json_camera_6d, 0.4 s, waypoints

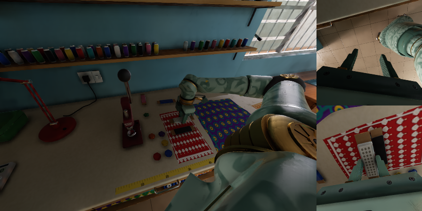R 133 72 584, -1 76 65, 21 64 -74, 34. L -331 340 166, 1 77 64, 98 11 -14, 59. Base. Head -45 40. Camera 633, 0 -77 -64
{"right": {"position": [0.133, 0.072, 0.584], "rotation": [0.979, -0.128, 0.161, 0.206, 0.639, -0.742], "gripper": 0.034}, "left": {"position": [-0.331, 0.340, 0.166], "rotation": [0.177, -0.633, 0.754, 0.984, 0.109, -0.139], "gripper": 0.059}, "base": [0.000, 0.000, 0.000], "head": [-0.785, 0.697]}

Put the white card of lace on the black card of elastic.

{"right": {"position": [0.140, 0.094, 0.555], "rotation": [0.968, -0.162, 0.191, 0.250, 0.629, -0.736], "gripper": 0.030}, "left": {"position": [-0.331, 0.340, 0.166], "rotation": [0.177, -0.634, 0.753, 0.984, 0.108, -0.140], "gripper": 0.059}, "base": [0.000, 0.000, 0.000], "head": [-0.774, 0.701]}
